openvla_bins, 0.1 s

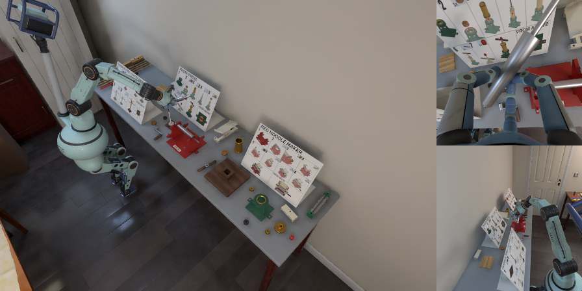R -283 -272 1759, 43 12 90, 15 97 -20, 15, tips 0 -25 147, 6 8 142, -7 8 142. Base. Camera 1396, -2 -65 -76

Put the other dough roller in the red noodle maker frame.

135 146 119 142 138 143 0 128 128 128 129 128 128 127 127 128 128 128 128
